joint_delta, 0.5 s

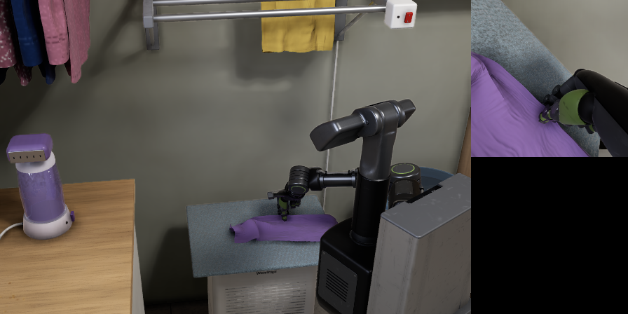R joints 85 59 82 93 -124 -64 71, 570 -240 38, -8 5 -100, 89 -45 -9, 0, tips 17 44 113, 25 57 111, 8 55 116, -12 46 61, -25 44 57. Torso joints 494. Camera -578 814 1149, 70 -52 -50, -60 -80 -1

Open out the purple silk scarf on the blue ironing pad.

R551537502580463456529500t507541474i498489495m494477486r500500497l500500497
